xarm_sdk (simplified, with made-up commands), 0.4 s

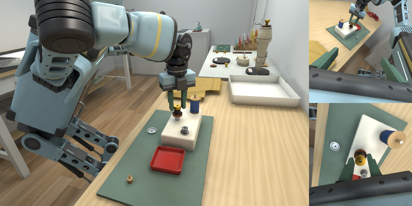R 493 -306 118, 1 0 -100, 98 19 1, 33. L 446 102 281, -11 -89 -44, -96 -2 29, 110. Camera 397 -863 420, 2 89 -45, 100 -6 -6
right.set_servo_cartesian([492.6, -305.8, 118.1, 179.6, -0.2, 100.7])
right.set_gripper_position(258)
left.set_servo_cartesian([445.8, 101.8, 281.1, 146.8, -58.1, -59.7])
left.set_gripper_position(850)

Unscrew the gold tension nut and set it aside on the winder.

right.set_servo_cartesian([492.4, -305.6, 117.7, 179.7, -0.1, 71.3])
right.set_gripper_position(127)
left.set_servo_cartesian([445.8, 101.9, 281.1, 146.8, -58.1, -59.7])
